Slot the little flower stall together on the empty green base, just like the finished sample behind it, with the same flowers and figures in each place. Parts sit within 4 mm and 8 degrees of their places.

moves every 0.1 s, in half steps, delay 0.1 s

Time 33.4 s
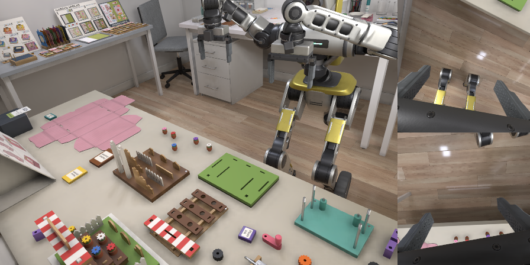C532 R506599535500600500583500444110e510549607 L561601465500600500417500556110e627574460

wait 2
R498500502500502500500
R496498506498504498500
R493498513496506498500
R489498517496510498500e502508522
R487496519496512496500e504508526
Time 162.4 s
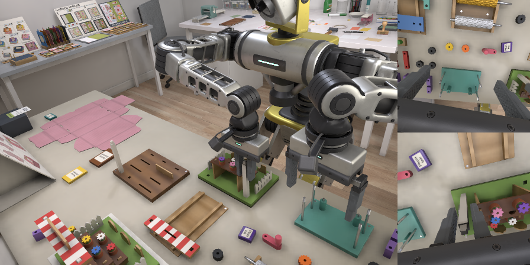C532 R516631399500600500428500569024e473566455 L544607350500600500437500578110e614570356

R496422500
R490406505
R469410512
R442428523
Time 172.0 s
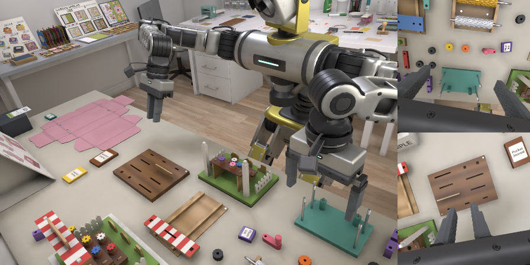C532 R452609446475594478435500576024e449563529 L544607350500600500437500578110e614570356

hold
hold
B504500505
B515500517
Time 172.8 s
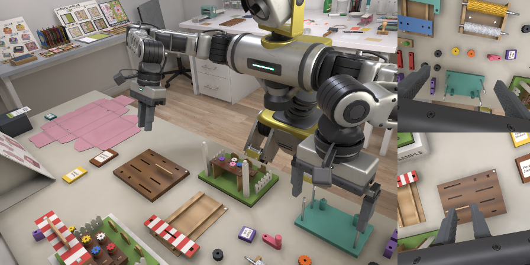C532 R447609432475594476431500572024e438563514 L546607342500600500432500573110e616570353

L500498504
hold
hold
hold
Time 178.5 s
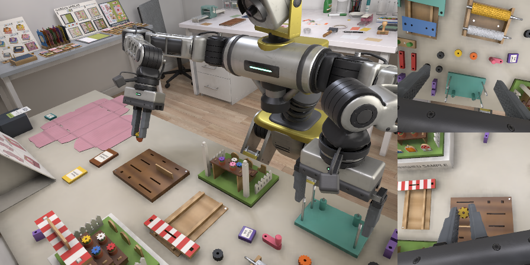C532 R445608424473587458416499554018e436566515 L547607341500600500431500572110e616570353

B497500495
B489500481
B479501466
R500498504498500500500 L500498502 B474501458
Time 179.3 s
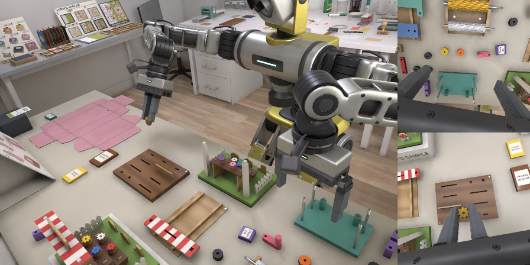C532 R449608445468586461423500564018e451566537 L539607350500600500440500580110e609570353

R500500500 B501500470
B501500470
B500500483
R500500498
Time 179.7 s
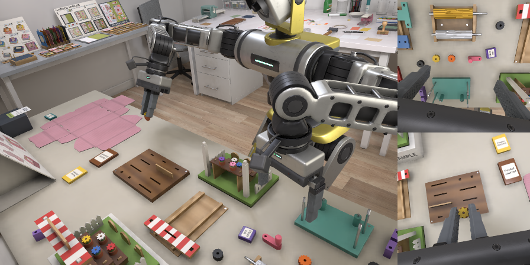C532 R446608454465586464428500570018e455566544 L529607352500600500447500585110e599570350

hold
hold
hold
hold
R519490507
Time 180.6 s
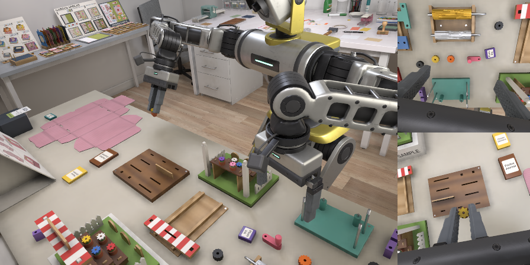C532 R454607454465586464428500570018e456564544 L529607352500600500447500585110e599570350

R590536451e478484399
R590536451e485484387
R588534451e495490380
R589534453
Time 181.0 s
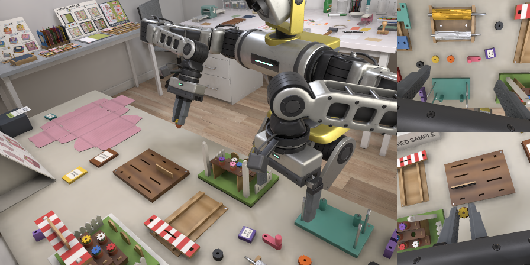C532 R473614444464586464428499570018e451561522 L529607352500600500447500585110e599570350

R591534453
R588534451
R588534451
R585534453
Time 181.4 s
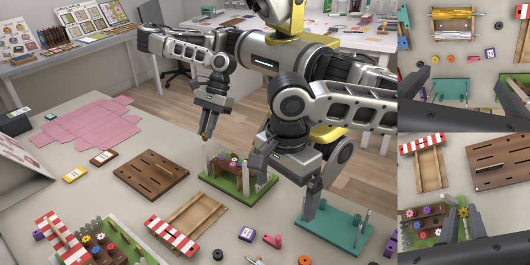C532 R493622433464586464428500570018e454562494 L529607352500600500447500585110e599570350

R573534454e549518404
R537534461e532514443
R504534472
R493526485
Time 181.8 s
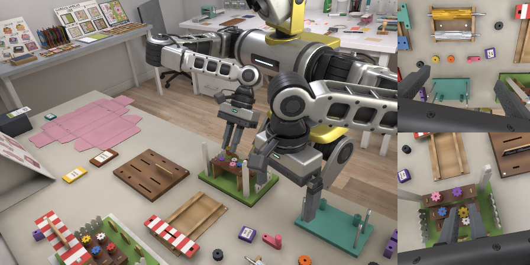C532 R507629424464586464429499570018e463566473 L529607352500600500447500585110e599570350

R498514496
R500506500
hold
hold
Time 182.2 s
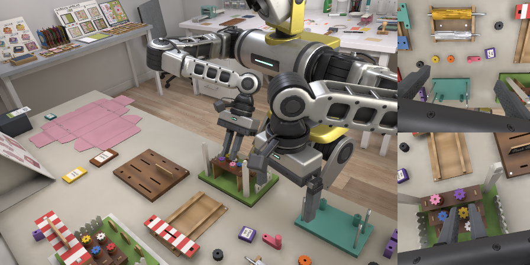C532 R506633422465586464428500570018e463568473 L529607352500600500447500585110e599570350

hold
R500500500
R498504500
R498508500
R500510500
R502510500
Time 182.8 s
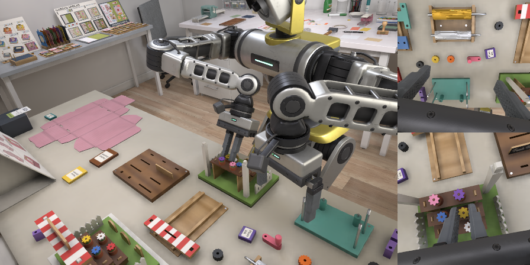C532 R506634422465586464428500570018e463569473 L529607352500600500447500585110e599570350

R500512500
hold
hold
hold
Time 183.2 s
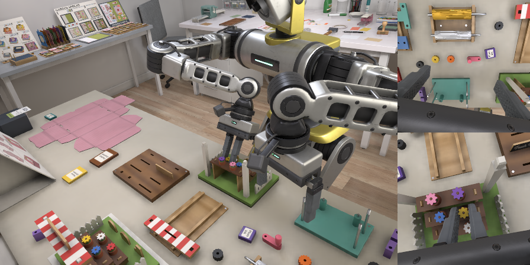C532 R506636422465586464428500570018e463570473 L529607352500600500447500585110e599570350

R500500500500500500514
R500500500500500500507
hold
hold
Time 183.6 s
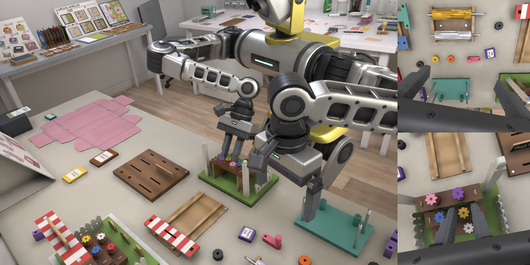C532 R506636422465586464428500570025e463570473 L529607352500600500447500585110e599570350

R500488500 L490506503500492500460
R498466502 L473514508500478500460
R485452515502500498500 L453524514500460500460
R467452535506500494500 L435532519500446500469
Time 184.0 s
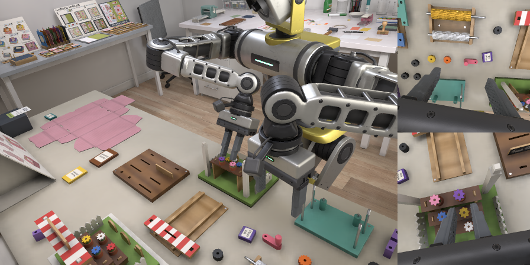C532 R506631422465586464428500570025e463568473 L525609353500600500437500578070e596569349

R450460552509500491500 L425538522500438500500
R437470565511500489500 L421540522500434500500
R431476572513500489500 L421542522500432502500
R432478574513500489500e472492625 L419542522498432502500e424498506
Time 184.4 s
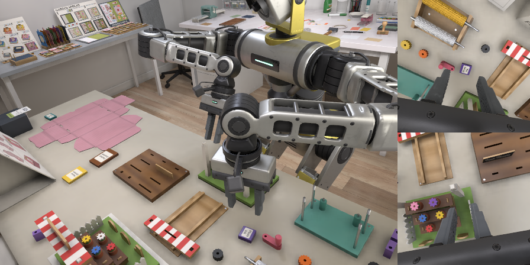C532 R494623434471591470428500570025e454564491 L509617358500600500409500541047e582569348

R431478572513500489500e484492626 L419540522500432502500
R431478572513500487500 L420538524500432502500
R432478574513500487500 L422542524500432500500
R430478574513500489500 L419540522498432500500
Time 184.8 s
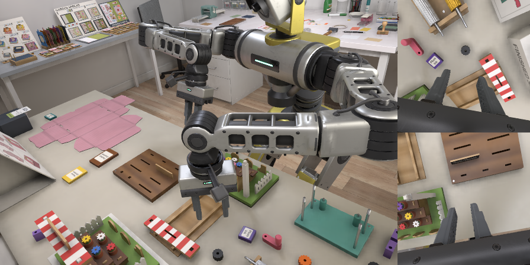C532 R479618450480596479428500569025e450563519 L491626363500600500400500491047e564570350

R430478574513500489500 L419540522498434502500
R430478574513500489500 L419540522500434502500
R431478572513500489500 L429538520500436502500
R431476572513500489500 L439534517500442502500
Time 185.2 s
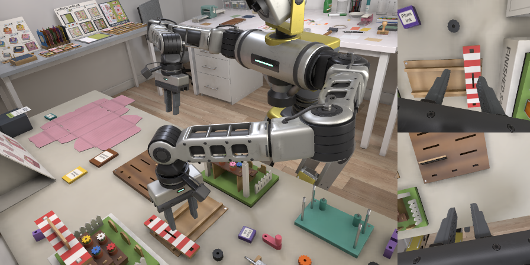C532 R464614466489599488428500569025e454566541 L474635368500600500417501444047e547573357

R433476571513500489500e524500548 L457532511498458502500
R435478569513500491500 L475538508498480502500
R444482559511500491500 L488534503
R457486545510500493500 L496516500500500500500
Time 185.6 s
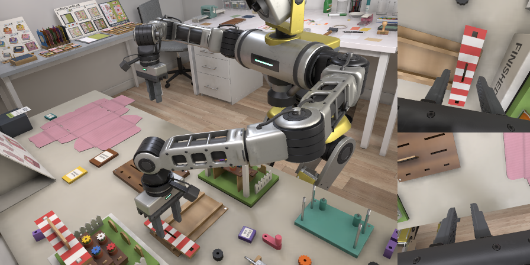C532 R449608481497600497428500569025e459567553 L466643370500600499434500425047e537578363

R474492528 L498502500
R489496511502500500500
hold
hold
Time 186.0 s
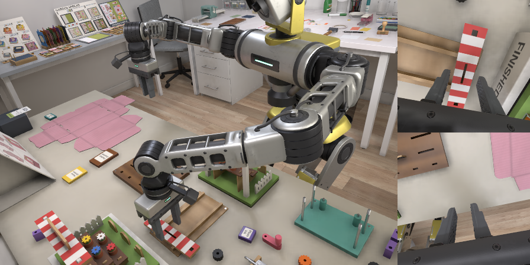C532 R445607486500600500428500569025e461568555 L465644370500600499434499425047e536579363

hold
L500514500
L500530500
L500532500
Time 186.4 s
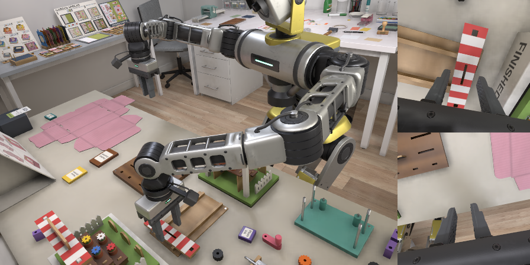C532 R445607486499600500428500569025e461568555 L465646370500600500434500425047e536579363

L500524500
L500514500
hold
hold
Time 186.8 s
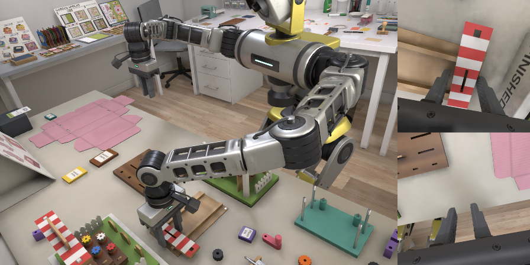C532 R445607486499600500428500569025e461568555 L465651370500600500434500425047e536582364

L500500500500500500460
L500500500500500500460
L500500500500500500461
hold
L500496500
L502476500
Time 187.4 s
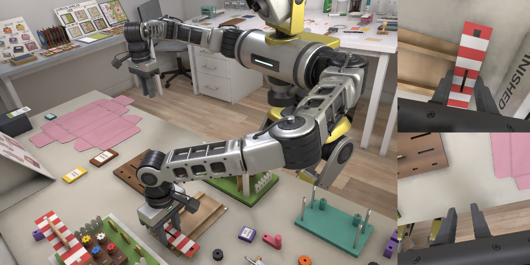C532 R445607486499600500428500569025e461568555 L465651370500600500434500425035e536582364

L504454504
L513434513
L522424526e521454486
L539430543e531456482
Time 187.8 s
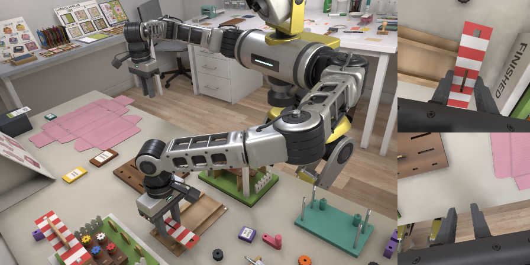C532 R445607486500600500428500569025e461568555 L467642372500600499434499425035e538578362

L553442556500502500500e533462481
L559454564
L563460567502502498500
L564464569502504498500
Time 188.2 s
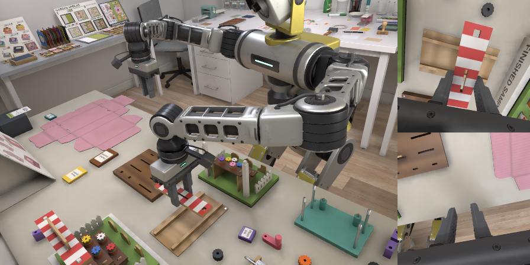C532 R445607486500600500428500569025e461568555 L477629383499600499433498426035e545569358

L564464569
L564464569
L563464567502502498500
L559464566
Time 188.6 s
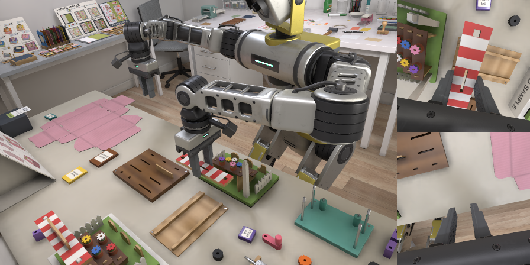C532 R445607486500600500428500569025e461568555 L491621398499600499432499427035e550564356

L555470560500502498500e502472506
L540494545
L522516526
R500500500 L509520511
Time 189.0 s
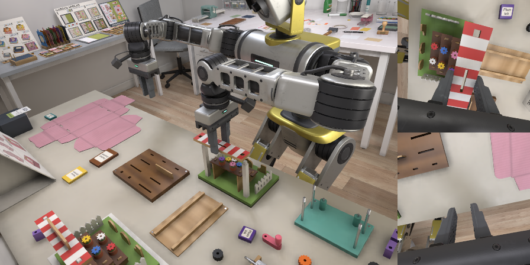C532 R445607486499600500428500569025e461568555 L502615410500600499431499428035e551560357

L502514504
hold
hold
hold
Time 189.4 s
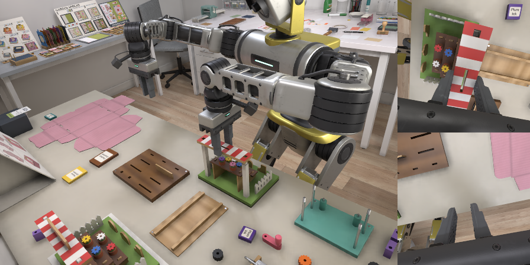C532 R445607486499600500428500569025e461568555 L503618412500600499431500428035e550561357

L498502500
L498504500
L500506502
L500508502
L500510500
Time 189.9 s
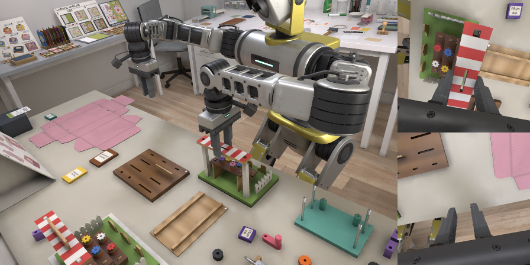C532 R445607486499600500428500569025e461568555 L503619412500600499431500428035e550561357

L500510500
L500510500
L500510500
hold
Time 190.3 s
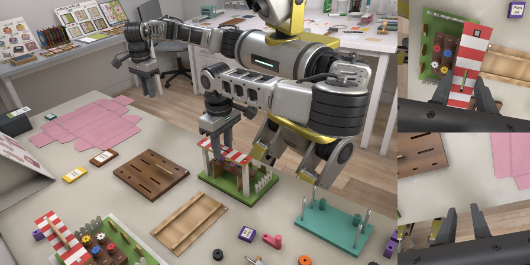C532 R445607486499600500428500569025e461568555 L503621412500600499431500428035e549562357

hold
hold
L500502500500500500514
L500502500500500500511
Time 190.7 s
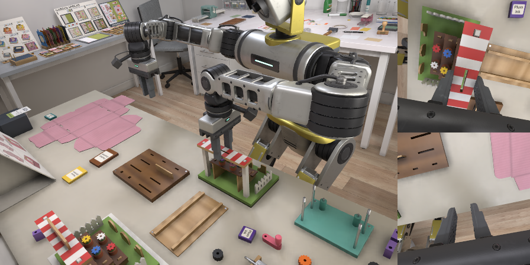C532 R445607486499600500428500569025e461568555 L503622412500600499431500428038e549563357

hold
hold
L500486500
L496464500
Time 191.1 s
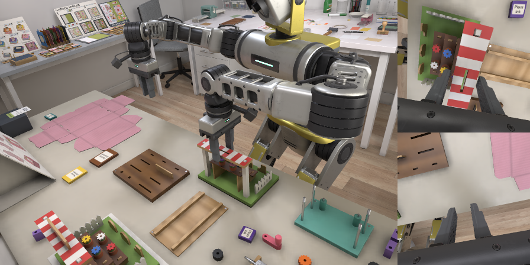C532 R445607486499600500428500569025e461568555 L503622412500600500431500428046e549563357

L477458508
L444466522
L420480532500500500476
L409494537
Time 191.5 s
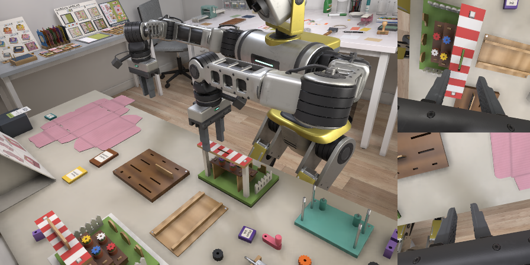C532 R445607486499600500428499569025e461568555 L495614415500600500431500428046e545560360

L405504538
L403508538
L403510538
L404518536
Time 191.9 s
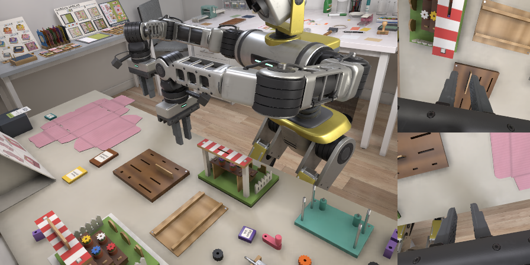C532 R445607486499600500428499569025e461568555 L474615423500600500431500428022e529560373

L416536531
L432562525
L455584518
L479594508
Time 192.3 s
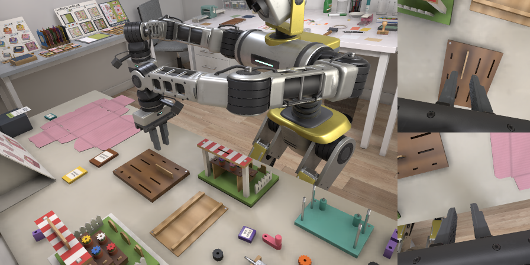C532 R445607486499600500428499569025e461568555 L458625430501600500431500428022e517566388

L494584500
L498564498e498526500
L500540500
L500518500
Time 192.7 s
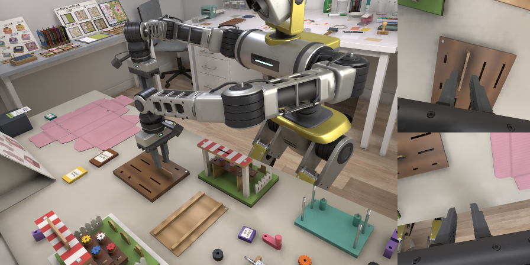C532 R445607486499600500428500569025e461568555 L456641430500600500431500428022e515575390

hold
hold
hold
L500516500
L498530502
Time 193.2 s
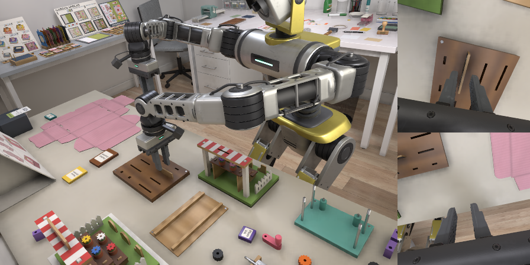C532 R445607486499600500428500569025e461568555 L456642430500600500431500428022e515576390

L498532502
L500526502
hold
L500504500
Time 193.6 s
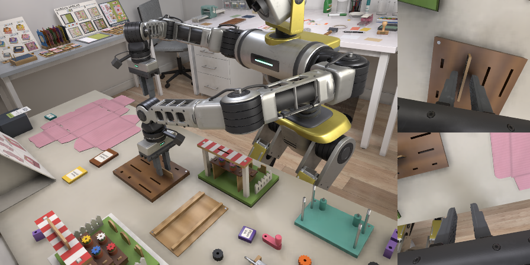C532 R445607486499600500428500569025e461568555 L456648430500600500431500428022e515579391

hold
L500500500500500500478
hold
hold
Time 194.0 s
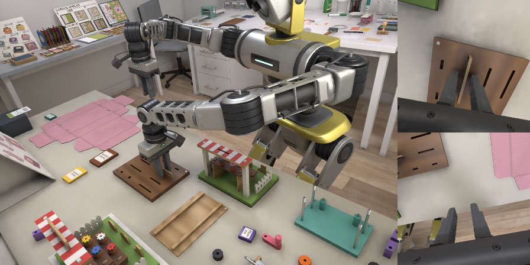C532 R445607486499600500428500569025e461568555 L456649430500600500431500428008e515579391

hold
L500488500
L500464500
L500436500
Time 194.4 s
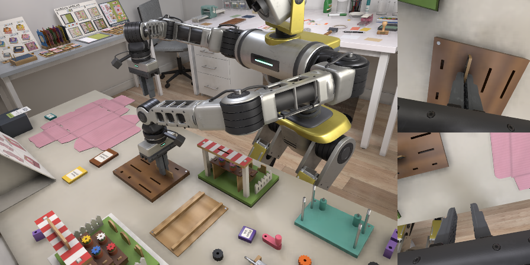C532 R445607486499600500428500569025e461568555 L456648430500600500431500428003e515579391

L500412500
L506400498
L517398493
L539410483
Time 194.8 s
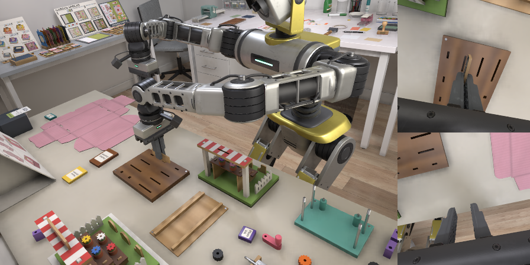C532 R445607486500600500428500569025e461568555 L456630430499600500431499428003e516570389

L566430473
L586454465
L595474462
L601484460
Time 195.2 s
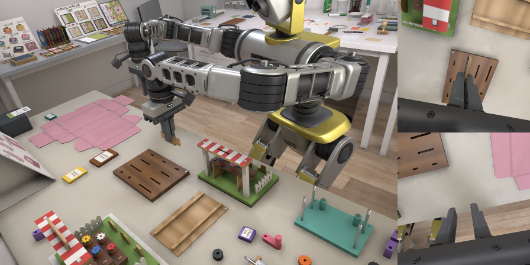C532 R445607486500600500428500569025e461568555 L469614425499600500431499428003e525560378

L603488460
L599488460e578486442
L595490462
L580500470
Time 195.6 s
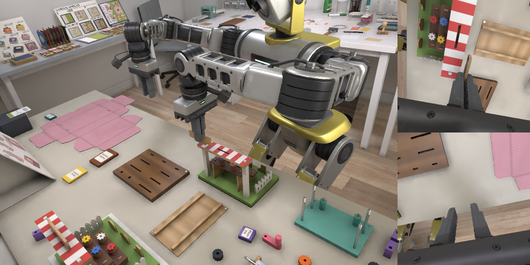C532 R445607486500600500428500569025e461568555 L491611416499600500431499428003e541557364

L553518480
L525526490
L508522495
L502512500
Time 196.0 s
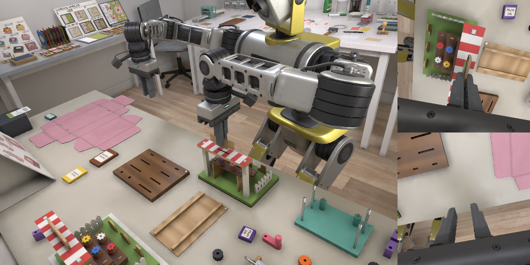C532 R445607486500600500428500569025e461568555 L503613412500600499431499428003e551559357

hold
hold
hold
L498502500
L498504502
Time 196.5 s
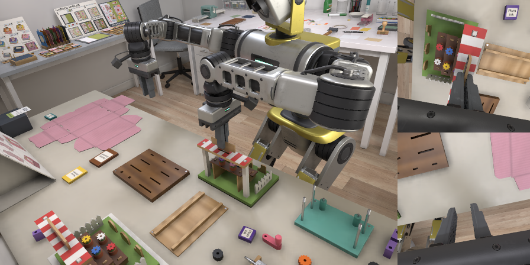C532 R445607486499600500428500569025e461568555 L503615412500600500431500428003e551559357

L500506502
L500508500
L500508498
L500508500
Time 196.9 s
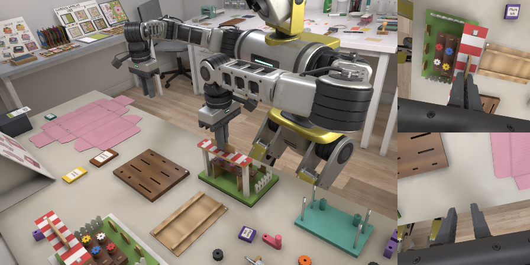C532 R445607486499600500428500569025e461568555 L503616412500600500431499428003e550560357

L500510500
L500510500
hold
hold
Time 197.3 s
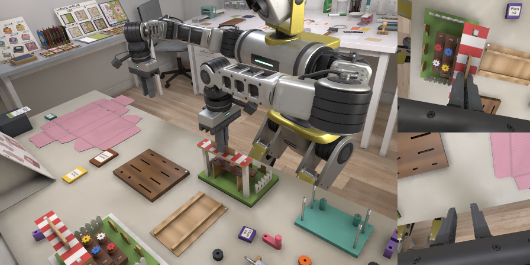C532 R445607486499600500428500569025e461568555 L503618412500600500431500428003e550561357

L500500500500500500515
L500500500500500500513
hold
hold
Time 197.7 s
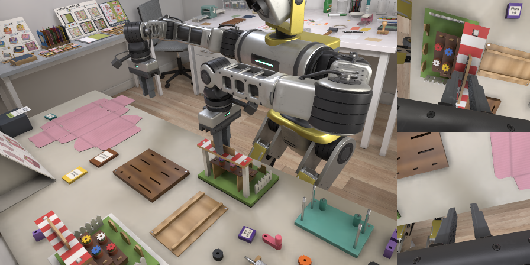C532 R445607486499600500428500569025e461568555 L503618412500600500431500428016e550561357

L500496500
L500478502
L502454506
L508434521
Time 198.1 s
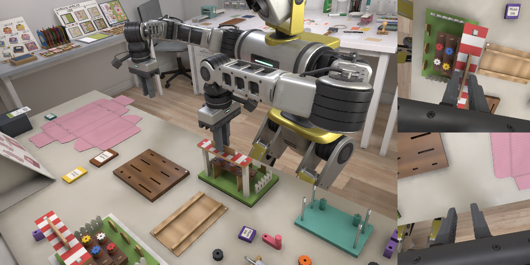C532 R445607486499600500428500569025e461568555 L503615412500600500431500428016e550560357

L511428541500504500500
L515446559500524500500
L519470569500544500540
L522486583500548498540e455476540
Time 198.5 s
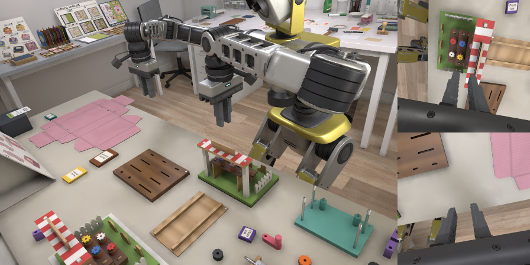C532 R445607486499600500428500569025e461568555 L506602422499600500422499437016e547553361

L525492594500546498540
L526494596500542500536
L525494588502538500500
L522496571502532500500
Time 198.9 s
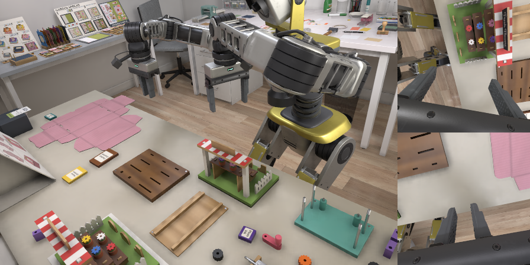C532 R445607486499600500428499569025e461568555 L511600442500600499406499466091e536548372

L514498551502522500500
L506498528502512500500
hold
L500500500500500500500
